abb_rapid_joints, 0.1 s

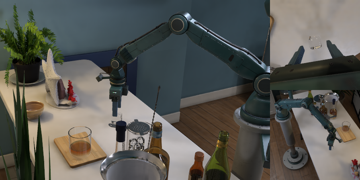R joints 8 60 75 0 46 -14, 571 -76 65, 0 0 -100, 12 -99 0, 72. Camera 173 1200 776, 22 -88 -42, -96 -26 5
MoveAbsJ [7.6,59.5,74.6,-0.1,45.9,-14.4], vmax, fine, tool0;
g_MoveTo 72.5;

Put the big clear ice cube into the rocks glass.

MoveAbsJ [7.6,61.1,74.4,-0.1,44.4,-14.4], vmax, fine, tool0;
